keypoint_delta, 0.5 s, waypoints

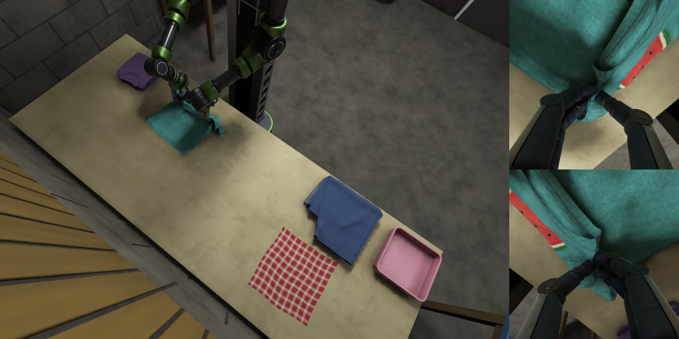R -272 1059 766, -2 100 -2, -93 -2 -37, 0, tips 0 -7 146, 12 7 147, -12 6 147. L -146 1058 666, -1 100 -2, 14 2 99, 0, tips 0 9 146, 12 -7 148, -12 -5 147. Base. Camera 1113, 8 93 35, 100 -8 0

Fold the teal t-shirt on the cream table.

R499506499505500505505501505t500526484i500479489m500480490 L499507499505499505505500505t500473485i500523488m500521489 B500500500
